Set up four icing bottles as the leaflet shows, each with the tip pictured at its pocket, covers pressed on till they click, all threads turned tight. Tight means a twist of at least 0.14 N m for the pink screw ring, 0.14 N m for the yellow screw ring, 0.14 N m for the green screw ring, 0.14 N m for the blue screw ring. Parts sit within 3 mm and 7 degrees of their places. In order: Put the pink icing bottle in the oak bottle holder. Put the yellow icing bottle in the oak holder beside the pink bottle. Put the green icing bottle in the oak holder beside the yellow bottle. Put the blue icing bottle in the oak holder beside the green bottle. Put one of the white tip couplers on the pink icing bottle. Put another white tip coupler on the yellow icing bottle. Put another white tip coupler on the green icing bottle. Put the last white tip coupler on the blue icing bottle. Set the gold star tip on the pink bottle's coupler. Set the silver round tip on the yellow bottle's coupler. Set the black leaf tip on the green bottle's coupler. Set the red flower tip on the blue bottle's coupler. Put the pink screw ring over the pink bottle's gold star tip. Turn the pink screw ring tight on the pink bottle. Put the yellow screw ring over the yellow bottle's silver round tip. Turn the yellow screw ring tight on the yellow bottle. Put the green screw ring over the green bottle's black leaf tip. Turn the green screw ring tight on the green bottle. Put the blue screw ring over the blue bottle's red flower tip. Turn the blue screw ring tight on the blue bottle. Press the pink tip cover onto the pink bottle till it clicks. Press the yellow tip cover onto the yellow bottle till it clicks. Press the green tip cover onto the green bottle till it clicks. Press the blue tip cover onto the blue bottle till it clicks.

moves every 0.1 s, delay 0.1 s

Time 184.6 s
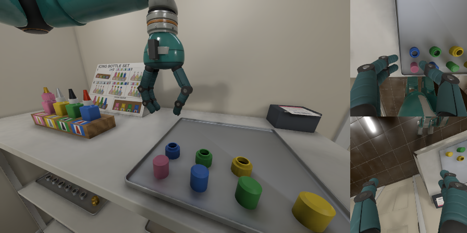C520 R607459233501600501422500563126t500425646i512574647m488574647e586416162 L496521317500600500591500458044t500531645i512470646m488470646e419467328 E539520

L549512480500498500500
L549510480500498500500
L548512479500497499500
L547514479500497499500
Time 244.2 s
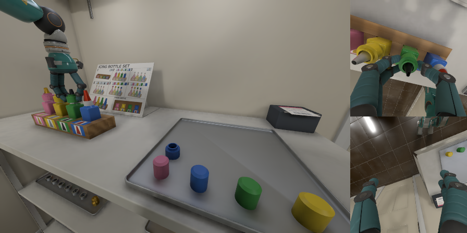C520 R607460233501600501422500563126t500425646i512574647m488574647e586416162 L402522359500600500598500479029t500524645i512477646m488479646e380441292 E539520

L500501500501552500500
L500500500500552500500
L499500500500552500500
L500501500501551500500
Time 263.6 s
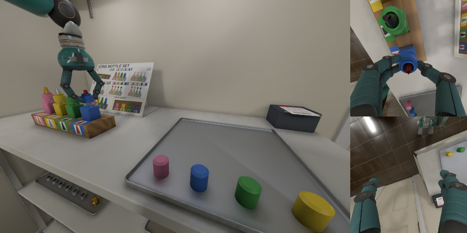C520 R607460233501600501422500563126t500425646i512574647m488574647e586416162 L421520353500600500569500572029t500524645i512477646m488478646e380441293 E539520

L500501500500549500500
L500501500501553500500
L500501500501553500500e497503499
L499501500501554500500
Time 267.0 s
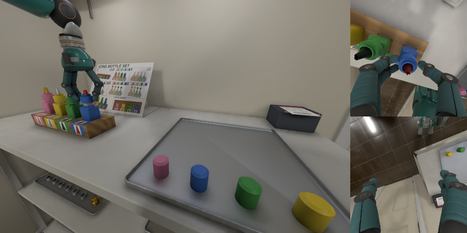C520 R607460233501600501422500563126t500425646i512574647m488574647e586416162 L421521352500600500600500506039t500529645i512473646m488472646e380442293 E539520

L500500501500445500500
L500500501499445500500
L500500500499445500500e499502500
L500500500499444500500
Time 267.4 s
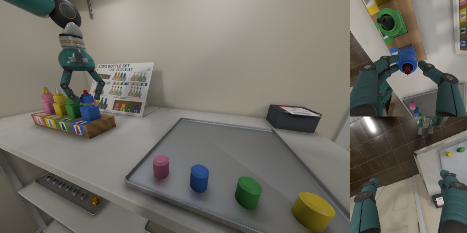C520 R607460233501600501422500563126t500425646i512574647m488574647e586416162 L421521353500600500563500578039t500529645i512473646m488472646e380441293 E539520

L500500500500445500500
L499501500500445500500
L499500500499445500500
L499500500499445500500
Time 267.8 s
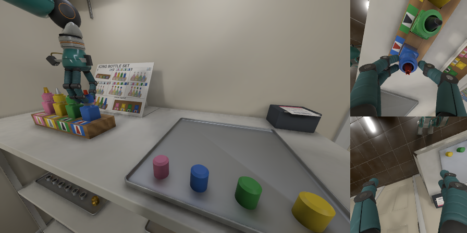C520 R607460233501600501422500563126t500425646i512574647m488574647e586416162 L421521353500600500485500599039t500529645i512473646m488472646e380441293 E539520

L500500500499445500500
L500500500500445500500e499501500
L500500500500444500500
L500500500499444500500
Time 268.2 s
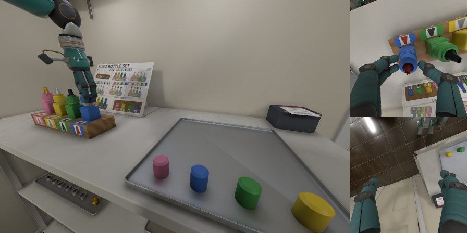C520 R607460233501600501422500563126t500425646i512574647m488574647e586416162 L420521353500600500417500556039t500529645i512473646m488472646e380441293 E539520

L499500500499445500500
L500500500500447500500
L500500499500453500500
L500500499500461500500t500496500i500504500m500504500
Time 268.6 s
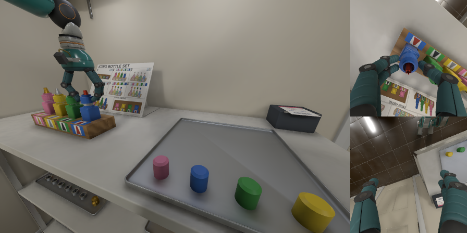C520 R607460233501600501422500563126t500425646i512574647m488574647e586416162 L420521353500600500402500478039t500529645i512473646m488472646e381440293 E539520

L500499500500475500500t500495500m500505500
L499500500500487500500i500504500
L500500500500494499500t500495500i500504500m500505500
Lt500501500i500499500m500505500
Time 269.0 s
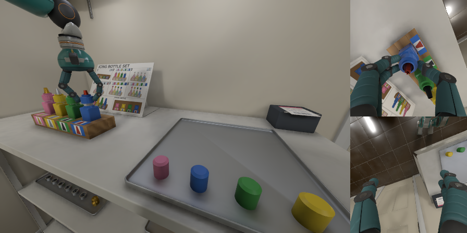C520 R607460233501600501422500563126t500425646i512574647m488574647e586416162 L420521352500600500415500448032t500525646i512476646m488476647e381440293 E539520

Lt500499500i500500501m500501500
L500500501500503500500t500493498i500504499m500504499
L500501500500513500500t500486496i500509498m500507498
L500501500500526500500t500489497i500507498m500506498
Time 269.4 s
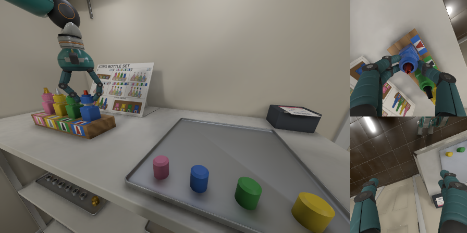C520 R607460233501600501422500563126t500425646i512574647m488574647e586416162 L420521353500600500413500451031t500525646i512476647m488478647e381440293 E539520

L500500500500539500500t500489497i500508498m500507498e498505501
L500500501501548500500t500489496m500508497
L500500501501552500500t500488496i500510497m500510497
L500500500501553501500t500487496
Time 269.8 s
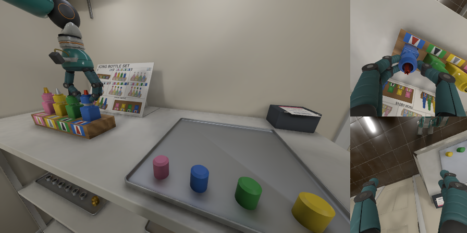C520 R607460233501600501422500563126t500425646i512574647m488574647e586416162 L420521353501600500400501510029t500523645i512477647m488478646e380441293 E539520

L501500500501553501500t500485495i500512496m500512496
L501500500500553500500t500484494i500513496m500513496
L500500500500553500500
L500500501501553500500
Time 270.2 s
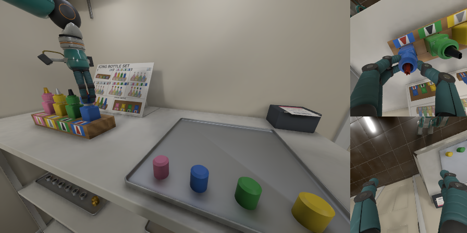C520 R607460233501600501422500563126t500425646i512574647m488574647e586416162 L420521353500600499437501578028t500523645i512477646m488478646e381441293 E539520

L501500500501553500500
L501500500501553500500
L500500500501553500500e498504500
L500500500501553500500
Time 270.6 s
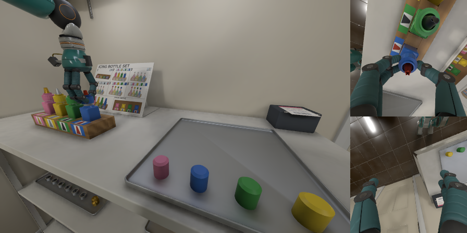C520 R607460233501600501422500563126t500425646i512574647m488574647e586416162 L421521353500600500512500599028t500523645i512477646m488478646e381441293 E539520

L500500500501553500500
L500500500501553500500
L500500500501553500500
L500500500501553500500
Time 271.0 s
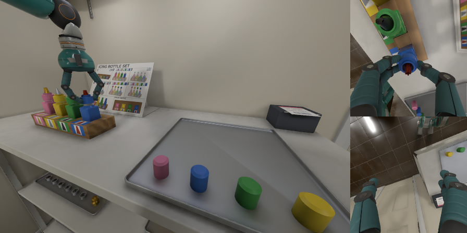C520 R607460233501600501422500563126t500425646i512574647m488574647e586416162 L421521353500600500579500561028t500523645i512477646m488478646e380442293 E539520

L500500500501553500500
L501500500501553500500
L500500500501553500500
L500500500500553500500
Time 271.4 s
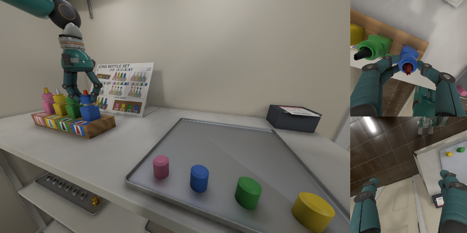C520 R607460233501600501422500563126t500425646i512574647m488574647e586416162 L421521352500600500599500486028t500523645i512477646m488478646e380442293 E539520

L500500500500553500500e498504500
L500501500501553500500
L500501500501553500500
L500500500500553500500
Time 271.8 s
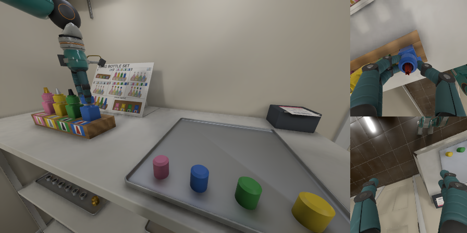C520 R607460233501600501422500563126t500425646i512574647m488574647e586416162 L420521352500600500560500420028t500523645i512477646m488478646e379443293 E539520

L500500500500553500500
L500500500500551500500
L500500500500543500500
L500500500500533500500
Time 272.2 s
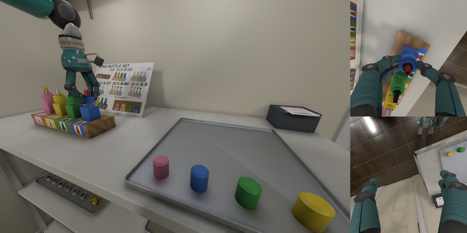C520 R607460233501600501422500563126t500425646i512574647m488574647e586416162 L420521352500600500487500401028t500523645i512477646m488478646e380443293 E539520

L500500500500519500500
hold
hold
hold
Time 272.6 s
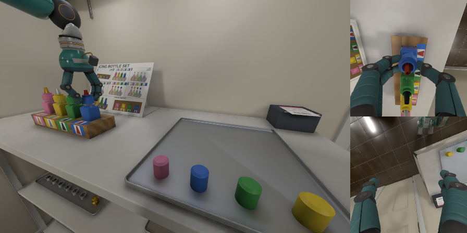C520 R607460233501600501422500563126t500425646i512574647m488574647e586416162 L420521352500600500465500406028t500523645i512477646m488478646e380443293 E539520

Lt500492497i500506498m500507498
Lt500499500i500501500m500501500
L500500500500498500500t500501500i500498500m500498500
L500500500500494500500t500502500i500497500m500497500
L500500500500482500500t500503500i500496500m500496500
L500500500500468500500
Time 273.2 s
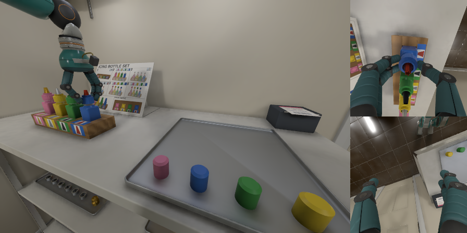C520 R607460233501600501422500563126t500425646i512574647m488574647e586416162 L420521352500600500468500405032t500525645i512475646m488476647e380443293 E539520

L501500500500456500500t500502500e499502500
L501500500500449499500
L501500500500446499500
L500500500499445500500m500499500
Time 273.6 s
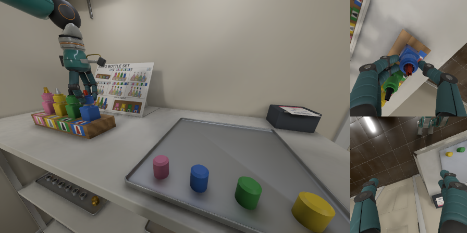C520 R607460233501600501422500563126t500425646i512574647m488574647e586416162 L421521352500600500528500404038t500528645i512472646m488474647e379443293 E539520

L500500500499445500500
L500500500499445500500m500499500
L500500500499444500500m500499500
L500500501500445500500t500501500e499502500
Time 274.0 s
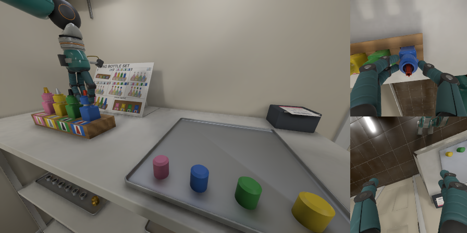C520 R607460233501600501422500563126t500425646i512574647m488574647e586416162 L421521352500600500590500456038t500528645i512472646m488473647e380442293 E539520

L500500501500445500500
L501500500499445500500
L500500500499445500500
L500500501499445500500
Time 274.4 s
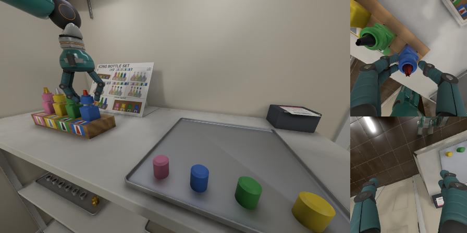C520 R607460233501600501422500563126t500425646i512574647m488574647e586416162 L421521353500600500593500537039t500529645i512472646m488472647e380442293 E539520

L500500501500445500500
L500500500500445500500
L499500500499445500500
L499500500499444500500e499502501
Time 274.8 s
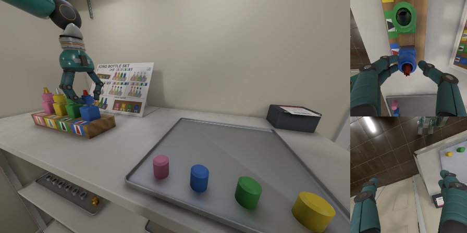C520 R607460233501600501422500563126t500425646i512574647m488574647e586416162 L421521353500600500536500593040t500529645i512472646m488472647e380441293 E539520

L500500500499444500500
L500500500500445500500
L499501500499445500500
L500500500499445500500
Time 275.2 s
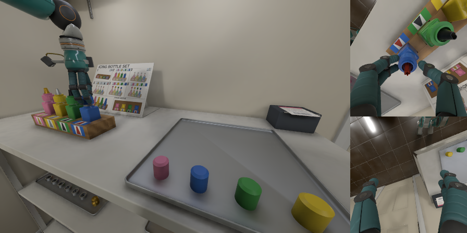C520 R607460233501600501422500563126t500425646i512574647m488574647e586416162 L420522353500600500455500589040t500529645i512472646m488472647e380442293 E539520

L500500500500445500500
L500500500500445500500
L500499500499445500500
L499500500499446500500e499502500
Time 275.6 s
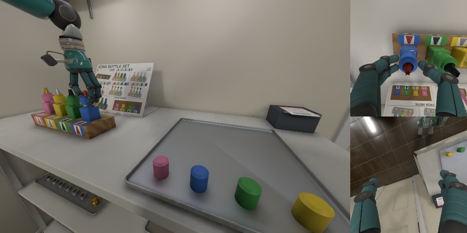C520 R607460233501600501422500563126t500425646i512574647m488574647e586416162 L420522353500600500404500527040t500529645i512472646m488472647e381441293 E539520

L500500500500452500500
L500500499500462500500t500496500i500504500m500504500
L500500499500475500500t500495500i500505500m500505500
L500500500500487500500t500495500m500505500
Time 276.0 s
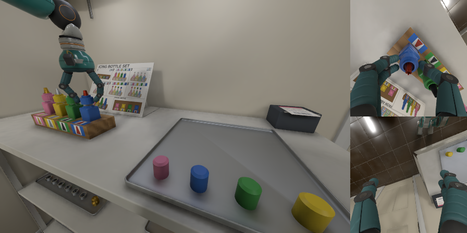C520 R607460233501600501422500563126t500425646i512574647m488574647e586416162 L420522353500600500409500458039t500529645i512473646m488473647e381441293 E539520

L500500500500495500500t500500499i500505500m500505500
Lt500501500i500500501m500505500
Li500499500m500505500
L500500500500502500500i500499500m500505500
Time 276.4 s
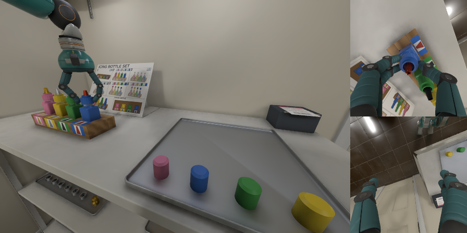C520 R607460233501600501422500563126t500425646i512574647m488574647e586416162 L420522353500600500415500448033t500527645i512477647m488478647e381440293 E539520

L500500500500513500500t500494499i500505499m500503499
L500500500500526500500t500490497i500509498m500506498
L500501500500539500500t500492498i500507498m500504498
L500500500500548500500t500491497i500507498m500506498
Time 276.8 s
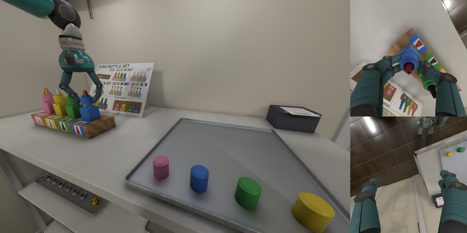C520 R607460233501600501422500563126t500425646i512574647m488574647e586416162 L420522353500600500406500465030t500526645i512477647m488480647e381440293 E539520

L500500500500552500500t500490497i500509497m500507497
L500500500501553500500t500489496i500510497m500508497
L500500501501553500500t500487496i500511497m500509497
L500500501501553500500t500489497i500509498m500507498e498504500
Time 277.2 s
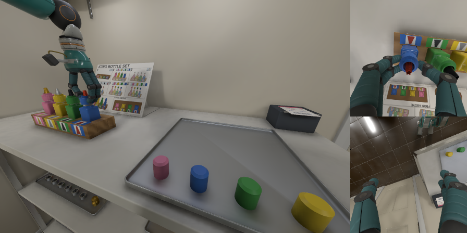C520 R607460233501600501422500563126t500425646i512574647m488574647e586416162 L420522353500600500408500539029t500526645i512478646m488481646e381441293 E539520

L500500500501553500500t500487496i500511497m500509497
L500500500501553500500t500486496i500512497m500510497
L500500500501552501500t500490497i500509497m500507498
L500500500501552501500t500489497i500510497
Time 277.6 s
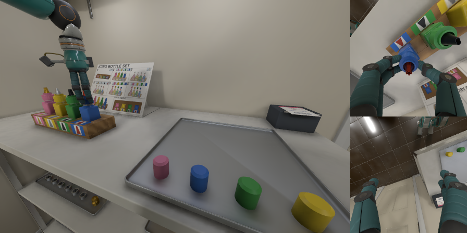C520 R607460233501600501422500563126t500425646i512574647m488574647e586416162 L420522353501600500463500593029t500525645i512478646m488481646e380441293 E539520

L500500500501553500500t500490497i500509497
L500500501500553500500t500489497
L501501501500553500500t500487496i500511497m500509497
L501501500501553500500t500486496i500512497m500510497
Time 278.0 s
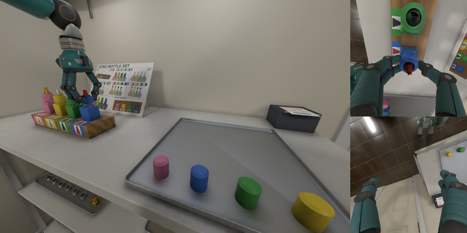C520 R607460233501600501422500563126t500425646i512574647m488574647e586416162 L420522353500600499540501592029t500525645i512478646m488481646e380442293 E539520

L500501500501553500500t500488496i500511497m500509497e498503499
L500501500501553500500t500486496i500513497m500510497
L501501500501553499500t500486495i500513496m500511496
L500501500501553499500
